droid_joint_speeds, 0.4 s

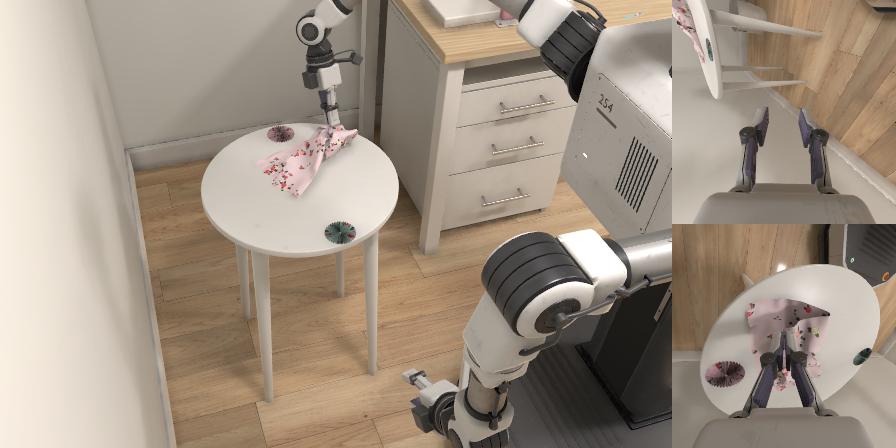R joints 128 64 76 -33 -58 -47, 418 -618 687, -9 31 -95, -29 90 32, 2. L joints 102 2 104 95 -51 -88, 483 91 621, 7 -78 -62, -14 61 -78, 40. Torso joints 512. Camera 813 688 1662, -21 -69 -70, -96 29 0

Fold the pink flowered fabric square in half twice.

[-0.22, -0.06, -0.16, 0.33, -0.05, -0.20, 0.96, 0.00, 0.00, 0.00, 0.00, 0.00, 0.00, 0.59, 0.000]
